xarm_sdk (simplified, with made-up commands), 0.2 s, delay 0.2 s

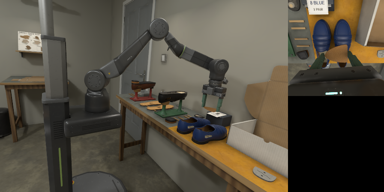R 570 -407 166, 0 1 -100, 6 -100 0, 76. Base. Camera -184 -858 394, 54 81 -24, 84 -54 8
arm.set_servo_cartesian([569.5, -406.6, 165.7, -179.7, -0.2, 3.2])
arm.set_gripper_position(585)
base.move(0.0, 0.0, 0.0)

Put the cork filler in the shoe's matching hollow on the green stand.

arm.set_servo_cartesian([589.4, -350.7, 174.8, -179.8, -0.1, -14.0])
arm.set_gripper_position(570)
base.move(0.0, -0.1, 0.0)
